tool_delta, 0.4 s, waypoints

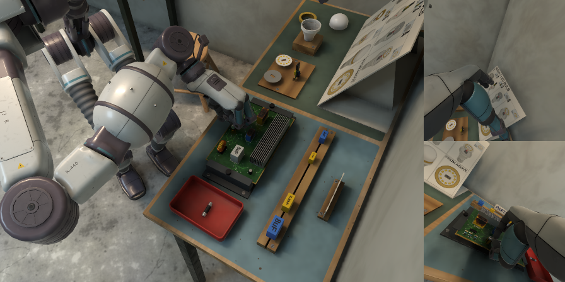R 17 737 551, 18 97 -18, 77 -25 -58, 0, tips 24 46 132, 28 70 135, 9 55 79. L 223 414 677, 64 65 -40, -53 0 -85, 119, tips 21 13 152, 30 -130 154, 6 -130 154. Base. Camera 784, -5 82 57, 100 6 0

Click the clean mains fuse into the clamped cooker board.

R500499503t501504498i501495497m500500500 L500500500 B500500500
